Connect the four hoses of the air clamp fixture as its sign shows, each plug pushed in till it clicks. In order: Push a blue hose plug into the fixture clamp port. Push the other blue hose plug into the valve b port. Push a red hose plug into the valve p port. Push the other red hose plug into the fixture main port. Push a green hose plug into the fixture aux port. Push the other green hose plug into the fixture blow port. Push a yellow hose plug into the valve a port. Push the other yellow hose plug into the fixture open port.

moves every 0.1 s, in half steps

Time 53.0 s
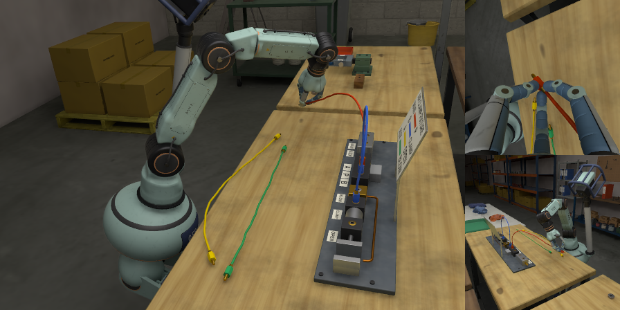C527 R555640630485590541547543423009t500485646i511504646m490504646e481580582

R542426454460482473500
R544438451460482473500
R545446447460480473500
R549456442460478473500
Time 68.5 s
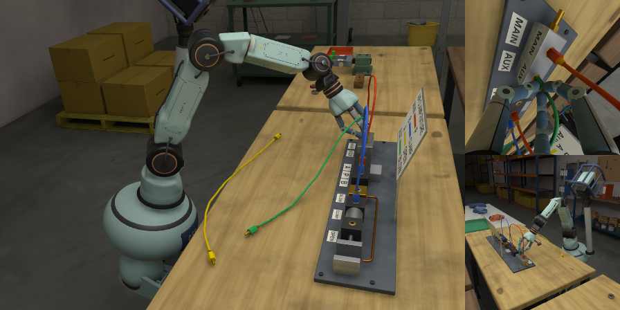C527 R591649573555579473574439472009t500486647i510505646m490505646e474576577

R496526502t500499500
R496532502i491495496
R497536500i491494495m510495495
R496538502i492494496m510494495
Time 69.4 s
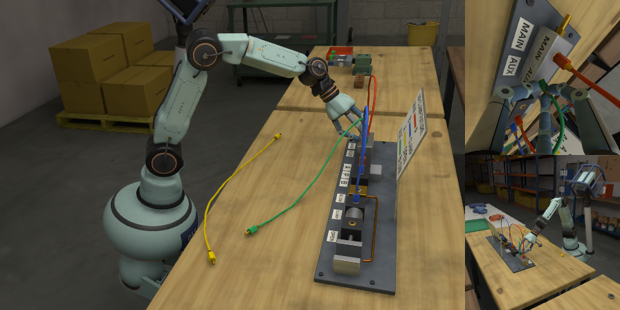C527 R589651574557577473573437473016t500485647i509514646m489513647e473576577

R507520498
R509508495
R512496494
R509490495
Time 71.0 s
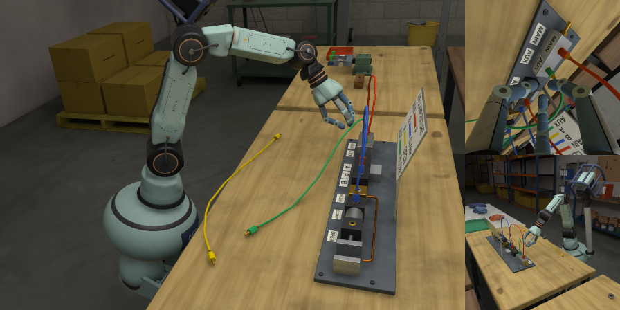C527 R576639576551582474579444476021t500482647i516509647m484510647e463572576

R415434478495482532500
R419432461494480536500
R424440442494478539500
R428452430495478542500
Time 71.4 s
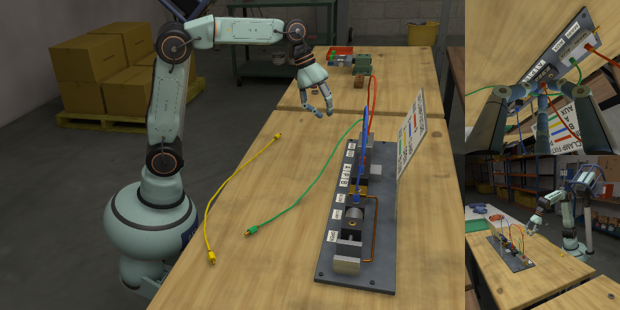C527 R558626566532592477594466492021t500482647i516509647m485509647e452569574

R431468419493476543500
R433486414493474543500
R436502410493476543500
R439512410492476545500
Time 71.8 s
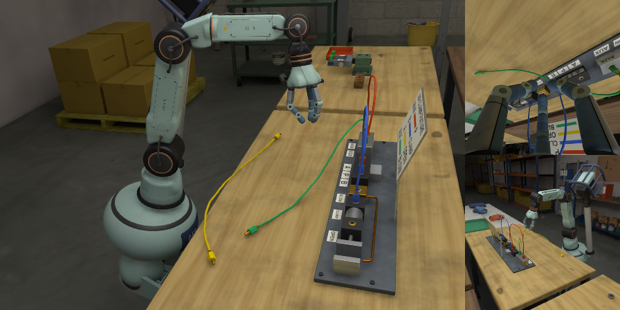C527 R542623547506597476599496511021t500482647i516509647m485509647e453569574

R443522411492474545500
R446528411492474545500
R446532411491476544500
R446538411491474544500
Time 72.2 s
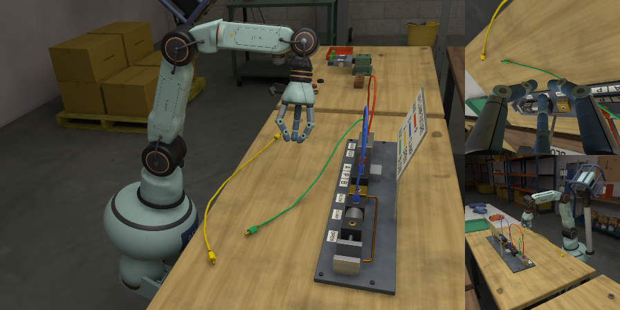C527 R530629528481593469591529529021t500482647i516509647m485509647e458570572

R447544409492474545500
R447548409492476545500
R446550411492476542500
R445556412492476539500
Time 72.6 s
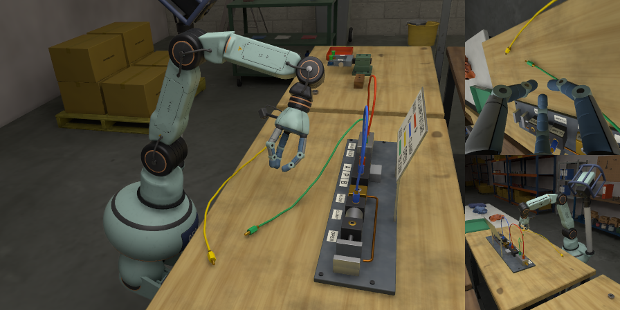C527 R518639508460582459571556542021t500482647i516509647m485509647e464573568

R447564416493478535500
R450570422495482532500
R456574434494484526500
R463572450495488519500
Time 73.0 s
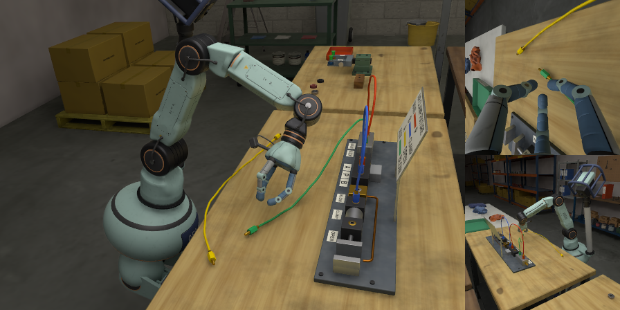C527 R507654493449570450551571548021t500482647i516509647m485509647e469576564

R472562468
R482550481
R492528491
hold
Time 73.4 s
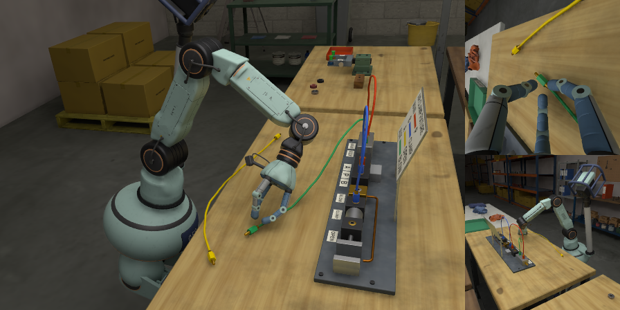C527 R504663489448568449549573548021t500482647i516509647m485509647e472578561

hold
hold
R495506493502498501500
R489512488500496503500
R489518488
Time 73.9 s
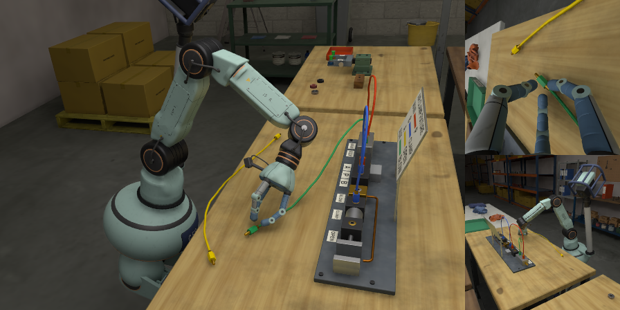C527 R503664488448568448548573549021t500482647i516509647m485509647e472578561

R493522492500498500500
R498520496
R498516499
hold
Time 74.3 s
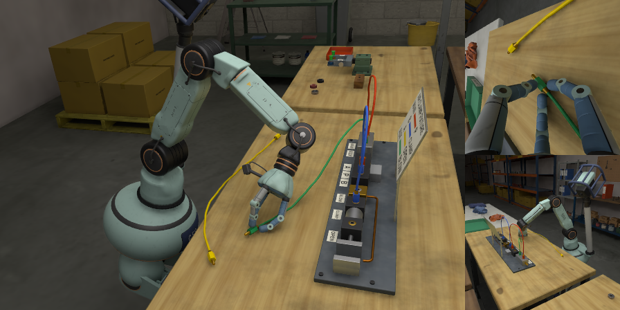C527 R502668487449568448547573549019t500482647i516507646m485507646e473579560

hold
Ri500503501m499504501
hold
Rt500503500i490496500m510497500
Ri485494495m516494494
hold
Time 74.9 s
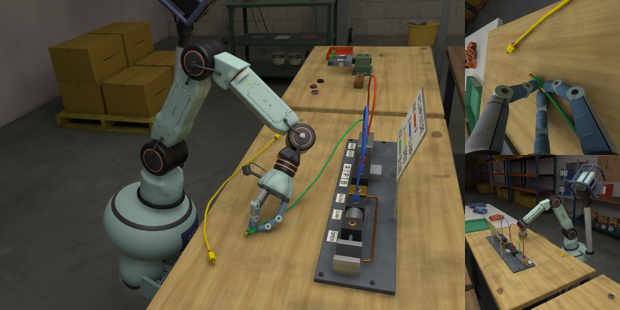C527 R502668486449568448547573549009t500484647i510503646m490503646e473579560

Ri490498495m510499495
Ri491500496
Rt500502499
hold
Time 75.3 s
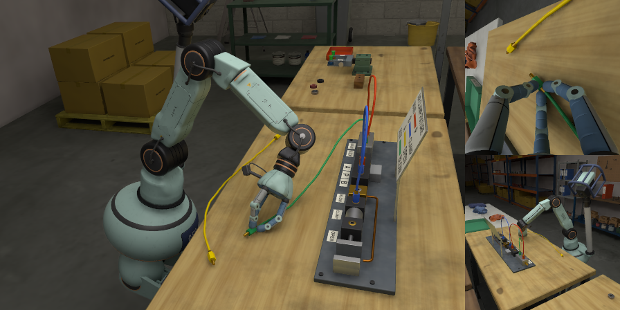C527 R502668486449568448547573549009t500484647i510504646m490503646e473579559

hold
hold
hold
R504478501501502496500
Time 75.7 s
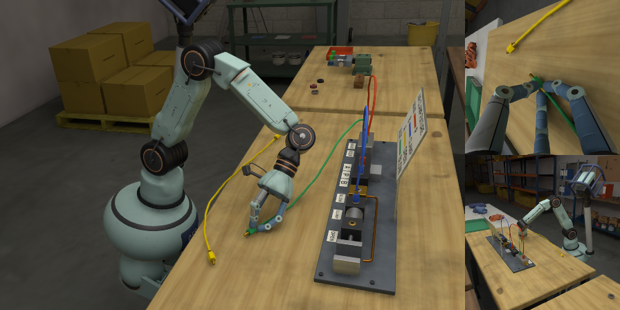C527 R502668487449568448547573549009t500485646i510504646m490504646e473579559

R510452503503504493500
R518428507508508483500t500499500
R525414507514512473500
R534408509516516467500t500498501
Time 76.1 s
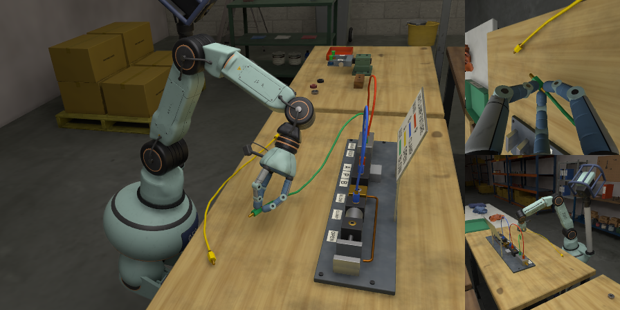C527 R507651488457580457562560550009t500484646i510504646m490504646e468575562

R541408512517520463500t500499501
R547420515518522461500
R552430516520522459500t500501500
R555440518521524461500
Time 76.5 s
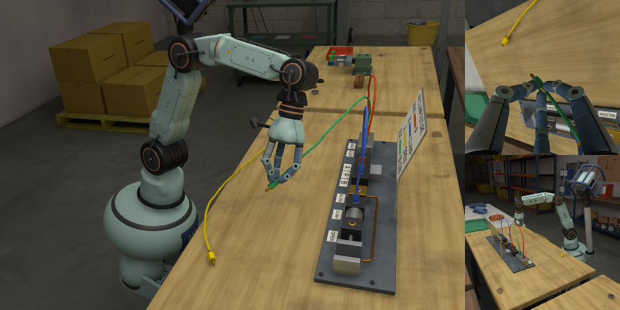C527 R518635492478594475584532545009t500484647i510504646m490504646e465574563

R558448521520524462500
R562456522520526462500
R564466523520526465500
R565472524520526465500
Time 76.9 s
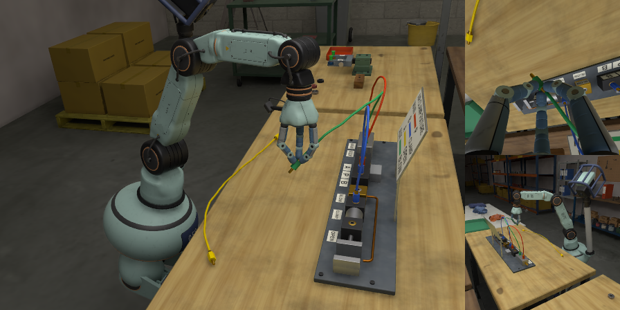C527 R533626498502600492595501530009t500484647i510504646m490504646e467576559

R570476525518526461500
R571482526517526460500
R573486527514524457500
R576496530508518455500
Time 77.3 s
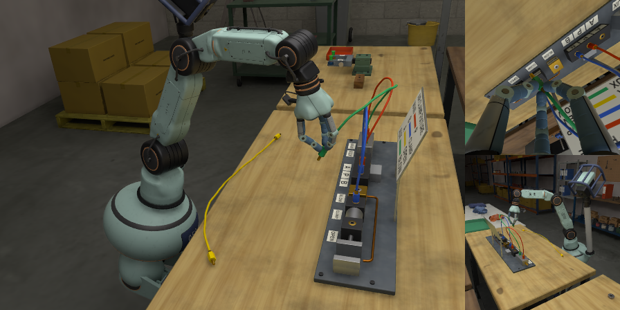C527 R550622504531595501594469511009t500484647i510504646m490504646e466575560

R576510530503514454500
R565544521502514453500
R550576512503514451500
R537590504504512457500
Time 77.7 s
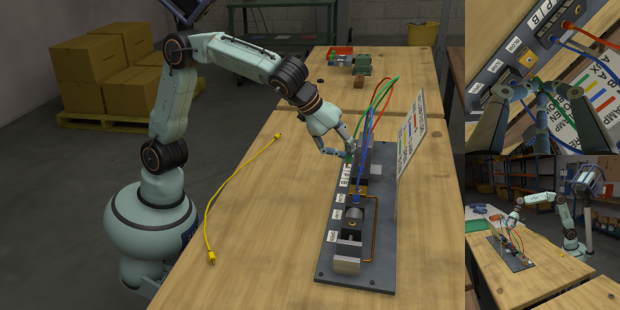C527 R564632508562579499579438500009t500484647i510504646m490504646e461572565

R528586500502512468500
R524572499499508482500
R520552498499502492500
R511528499
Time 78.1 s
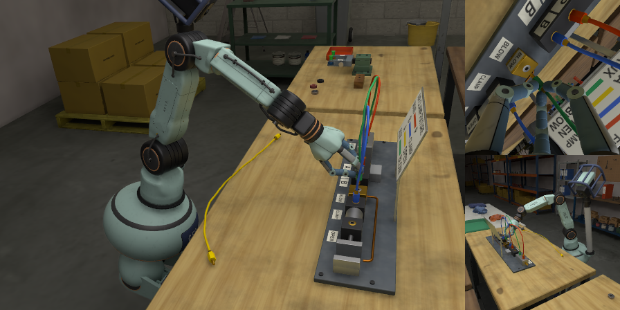C527 R569645508571570496570429497009t500484647i510504646m490504646e463573564

R503510500
hold
hold
hold
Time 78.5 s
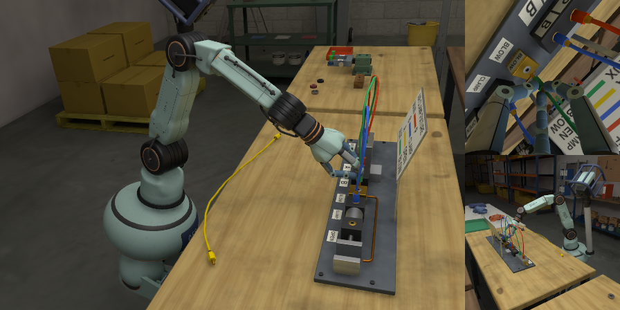C527 R569645508571570496570429497009t500484647i510504646m490504646e463573564

hold
R499506502
R499510502
R499512502500500503500
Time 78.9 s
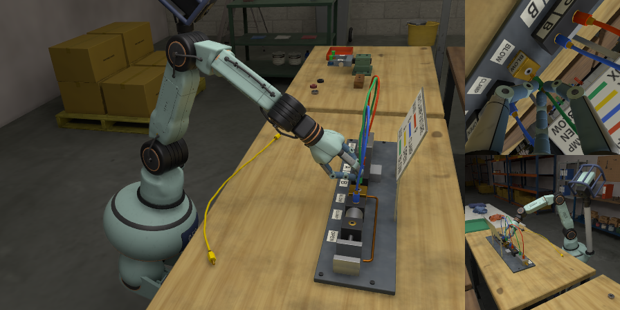C527 R569647508571571496571429497009t500484647i510504646m490504646e463573564

R499510502
R499508502
R500506500
R500508500
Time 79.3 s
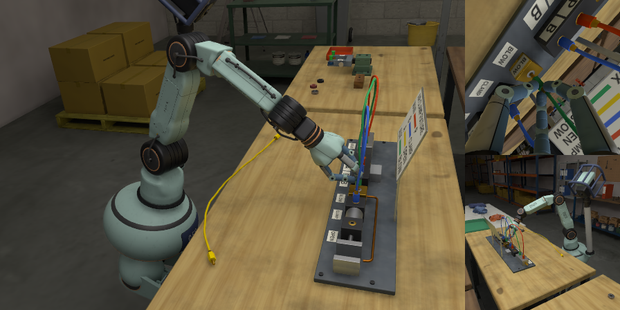C527 R569648508570571496571430497009t500484647i510504646m490504646e464573563

R500510500
R500512500
R500514500
hold
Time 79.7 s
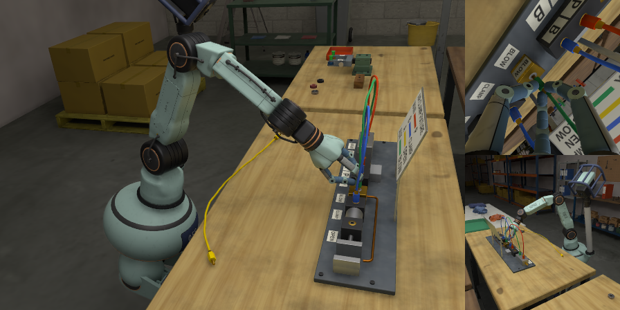C527 R569650508570571496571430497010t500484647i510506646m490506646e464574563

hold
hold
R497516500
R496526499
R496528499
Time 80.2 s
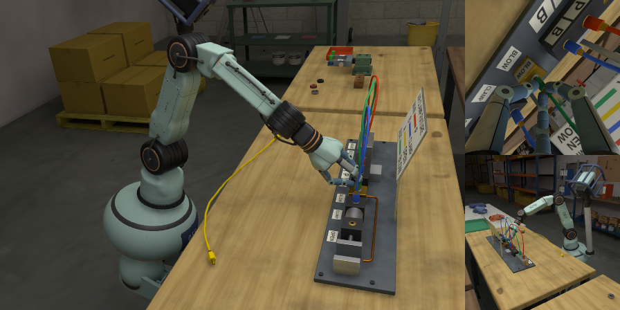C527 R568652508571571496571429497011t500484647i510508646m490507646e464574563

R494532501m510495495
R496536502i491491495m510492495
R497536500i491492495m509493495
R498532499m509491495
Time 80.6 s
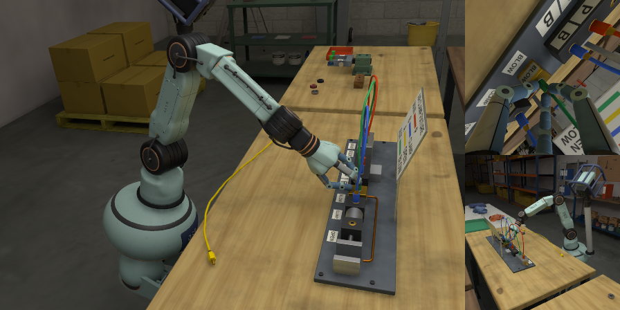C527 R567654508571570496570428497017t500485647i510514647m491513647e464574563

hold
R503528500501502506500t500499500
hold
R503528500501500506500
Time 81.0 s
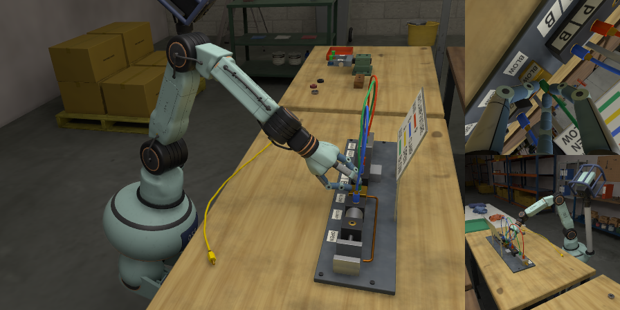C527 R567655508572570495570428497018t500485646i511515647m491515647e464574563

hold
hold
R507514498
R511504499
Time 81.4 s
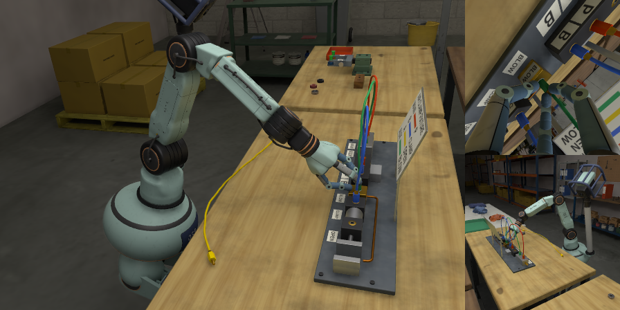C527 R567654508571570495570429497015t500485647i511513647m491512646e464574563

R512494497
R511488499i490493496m509494496
R508492499i490498496m508498497
R503496500i491502497m508502497
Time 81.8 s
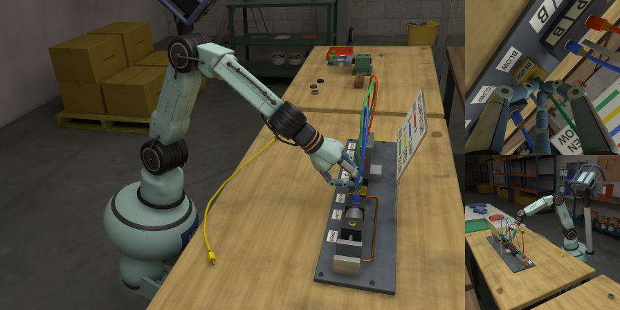C527 R569652508570571496571430497009t500485647i511505646m491504646e465574563

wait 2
Rt500497500i505504501m493505501
R500496500i506505500m492506501
R489490501t500498500i506505500m491506501
R473486504m496502500
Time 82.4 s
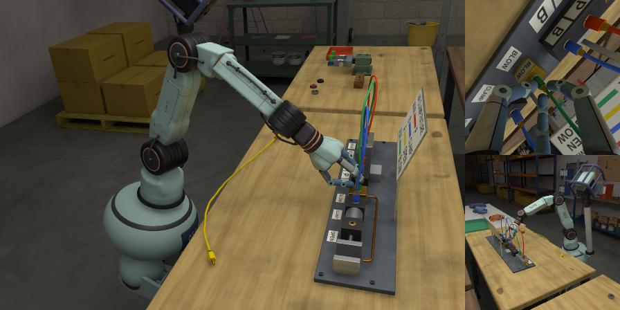C527 R568651508570571496571430497020t500482647i515509646m484509647e464574563

R453478514506504502500i501500500m499500500
R438472530511510506500i499499500m502499500
R433472552520520511500
R437478570530528517500
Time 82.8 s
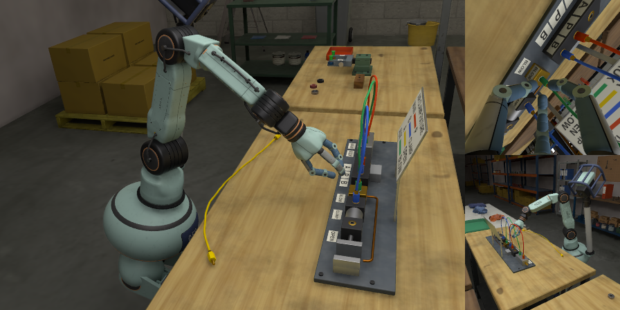C527 R556646515567574496573433485021t500482647i516509646m484509647e454569572

R446486577536532519500
R456492575538534520500
R464496574538534520500
R468498572537534522500
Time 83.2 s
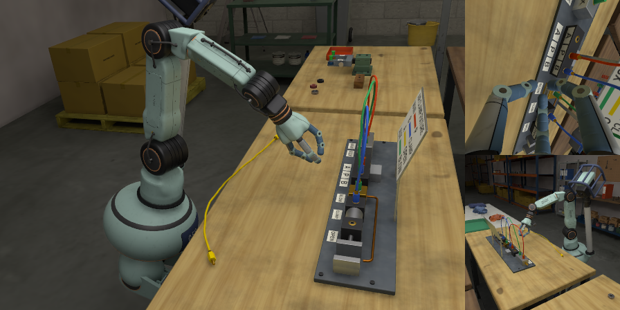C527 R545644531556583502573452451020t500482647i516509646m485509647e444567580

R471498569538534520500
R475500567536532519500
R476502565536532519500
R476502565536534519500
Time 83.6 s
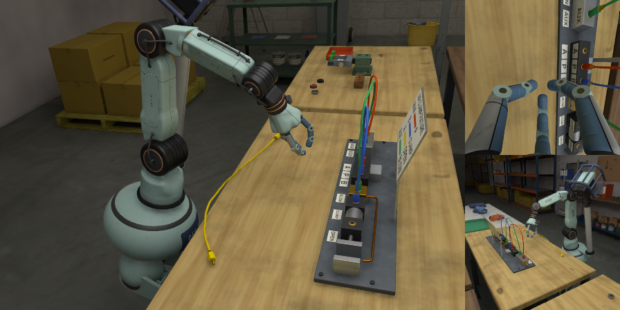C527 R538644547545588513561480424020t500482647i516509646m485509647e438566582

R478502567536534519500
R479502565536532519500
R480504563538532520500
R479504565539534518500
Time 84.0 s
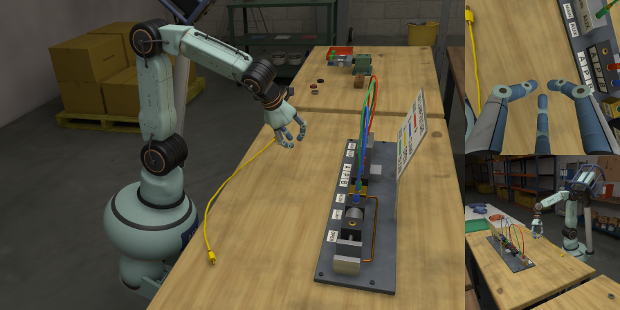C527 R533645561537589526540510409020t500482647i516509646m485509647e435566582

R480506566537534517500
R479506568536534519500
R479508568536534519500
R479510568536532519500
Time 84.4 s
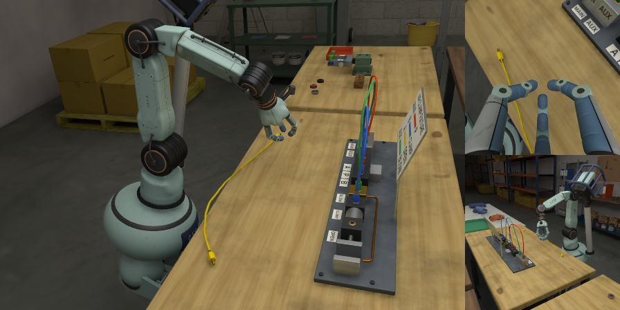C527 R528646577534584541512540409020t500482647i516509646m485509647e431566582

R478512569536532519500
R478514575536534519500
R479520581537534517500
R479528583536532516500
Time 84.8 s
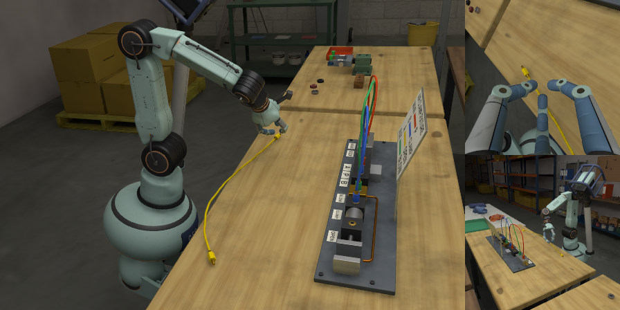C527 R524649594535576555483563424020t500482647i516509646m485509647e426566581

R485540583533530516500
R491548575527526514500
R500550554517514508500
R505546532
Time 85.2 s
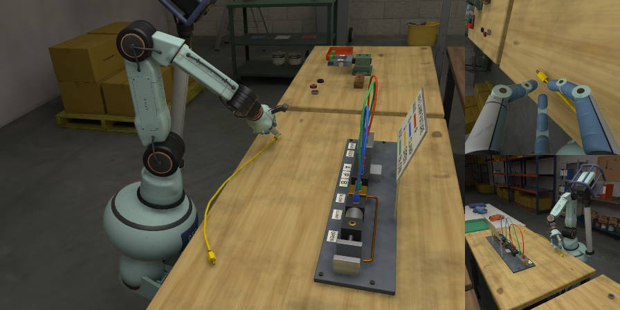C527 R522659610539568562464573442020t500482647i516509646m485509647e427566576

R507528513500500500500
hold
hold
R505506509
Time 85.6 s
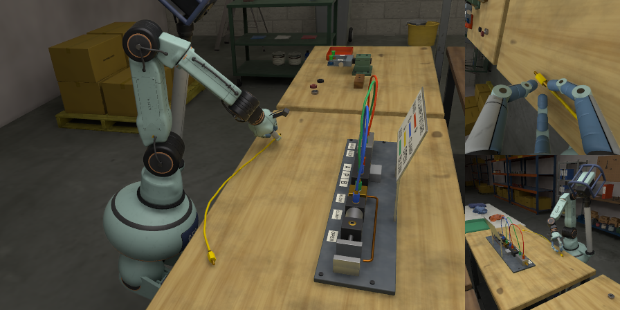C527 R523662611539568562464573442020t500482647i516509646m485509647e430566575

R511514519500498500500
R511520519498496499500
R510520516
R505522509501498498500
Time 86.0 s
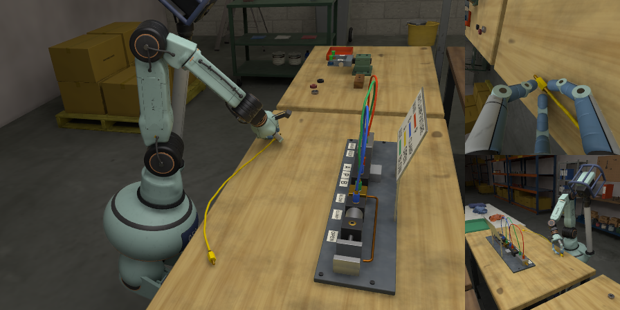C527 R525666615538568562465573441020t500482647i516509646m485509647e436566574

R502520504
R500512500500500500500
Rm499503501
Ri501504502
Ri501505502m499505502
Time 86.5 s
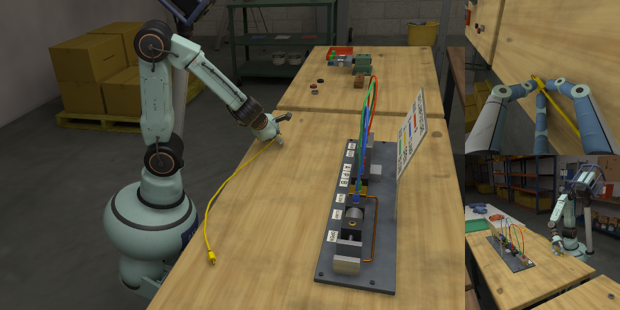C527 R525668616538568563466573441017t500482647i515506645m485505645e438566574

Rt500503500i489497499m511497499
Ri484496495m516495495
Ri485497495m514496495
Ri490501496m510500496
hold
Rt500502499
Ri490502497
hold
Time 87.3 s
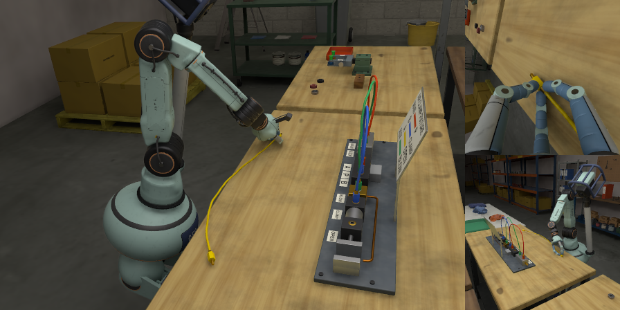C527 R525668616538568563466573441009t500485647i510503646m490503646e438566574

hold
hold
R505480494496500499500
R510458488491502498500
R514444483481502495500t500499500i490500496
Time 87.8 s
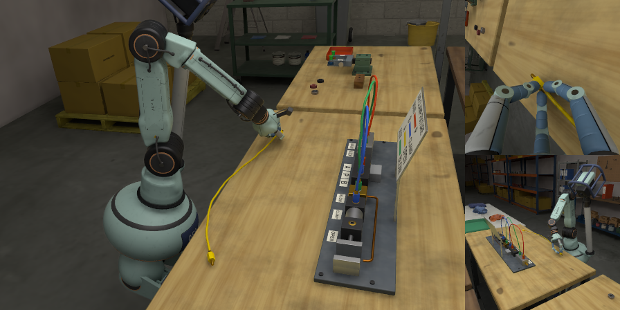C527 R526663614539571559466571438009t500486646i510505646m490505646e434566574

R516442480469502493500m510498495
R520444478465504493500
R522450476465504493500
R520456475463502491500
